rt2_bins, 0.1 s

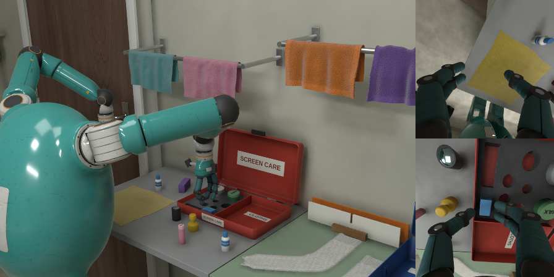R 461 -181 81, 0 0 -100, 99 15 0, 34, tips 0 -26 145, 12 25 147, -12 25 147. L 404 271 155, 1 0 -100, 45 -89 1, 70, tips 0 44 146, 12 -43 147, -12 -43 147. Base. Camera -788 -1342 846, 70 64 -31, 67 -74 -4

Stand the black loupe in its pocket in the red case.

0 125 131 128 128 128 142 181 128 127 128 128 129 128 128 129 128 128 128 128 128 128 128 114 128 128 128 128 128 128 128 128 128 128 128 128
